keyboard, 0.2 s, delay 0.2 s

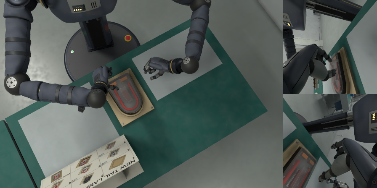R -136 1260 414, 47 84 27, -50 1 86, 64, tips 15 -7 124, 15 101 125, 7 43 74, -10 40 66, -21 39 60. L 37 1313 448, -49 79 -37, 70 11 -70, 12, tips 15 -28 125, 15 -67 126, 7 -43 74, -10 -40 66, -22 -39 59. Base. Camera 1426, 0 97 26, 100 0 0

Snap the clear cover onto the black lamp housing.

R> a2 f4 w1 x1 L> x1
